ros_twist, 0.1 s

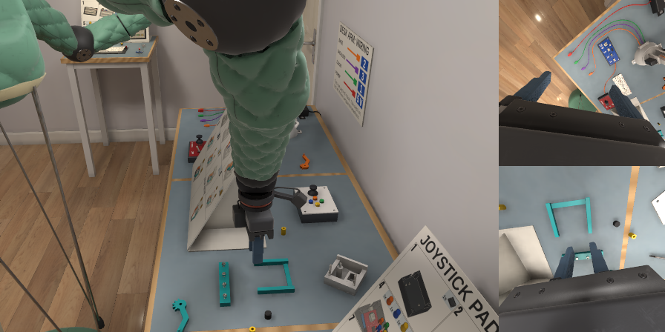R 346 -560 897, 0 0 -100, -56 -83 0, 30. L 906 236 1119, 2 0 -100, 0 -100 0, 110. Base. Camera -167 -1056 1503, 61 62 -49, 71 -70 0

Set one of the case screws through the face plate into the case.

right_twist: {linear: {x: -0.210, y: 0.030, z: -0.044}, angular: {x: 0.00, y: 0.00, z: 0.00}}
right_gripper: {position: 0.030}
left_twist: {linear: {x: 0.000, y: 0.000, z: 0.000}, angular: {x: 0.00, y: 0.00, z: 0.00}}
left_gripper: {position: 0.110}
cmd_vel: {linear: {x: 0.000, y: 0.000}, angular: {z: 0.00}}
